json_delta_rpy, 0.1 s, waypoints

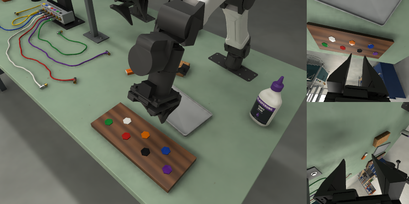R 229 -89 100, 26 60 -76, -39 78 48, 75. L 520 364 99, 37 5 -93, -12 99 0, 34. Camera 783 636 545, -46 -52 -72, -75 66 2

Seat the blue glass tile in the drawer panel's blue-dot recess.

{"done": true}
